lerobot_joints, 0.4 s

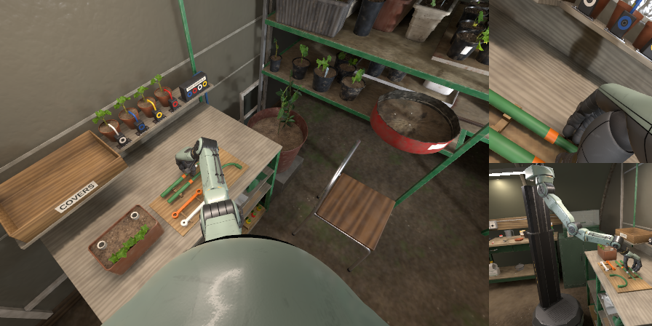R joints -15 33 48 30 -57 -47, 689 271 39, -7 5 -100, 61 79 0, 26, tips 20 34 149, 27 79 150, 5 79 150, -16 79 145. Torso joints 779. Base. Camera 103 1 929, 58 1 -81, 1 -100 0
{"j1.pos": -14.8, "j2.pos": 33.1, "j3.pos": 48.3, "j4.pos": 30.4, "j5.pos": -56.8, "j6.pos": -47.3, "grip.pos": 23, "thumb_x.pos": 19.7, "thumb_y.pos": 33.6, "thumb_z.pos": 148.8, "index_x.pos": 27.0, "index_y.pos": 78.7, "index_z.pos": 150.0, "middle_x.pos": 5.3, "middle_y.pos": 78.8, "middle_z.pos": 149.9, "ring_x.pos": -16.1, "ring_y.pos": 79.3, "ring_z.pos": 145.5, "t1.pos": 778.7, "forward.pos": 0.0, "left.pos": 0.0, "turn_left.pos": 0.0}

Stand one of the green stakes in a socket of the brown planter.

{"j1.pos": -14.8, "j2.pos": 33.1, "j3.pos": 48.1, "j4.pos": 30.5, "j5.pos": -56.5, "j6.pos": -47.5, "grip.pos": 19, "thumb_x.pos": 19.7, "thumb_y.pos": 37.1, "thumb_z.pos": 148.8, "index_x.pos": 27.0, "index_y.pos": 75.2, "index_z.pos": 150.0, "middle_x.pos": 5.3, "middle_y.pos": 75.3, "middle_z.pos": 149.9, "ring_x.pos": -16.0, "ring_y.pos": 75.8, "ring_z.pos": 145.5, "t1.pos": 778.7, "forward.pos": -0.1, "left.pos": 0.0, "turn_left.pos": 0.0}
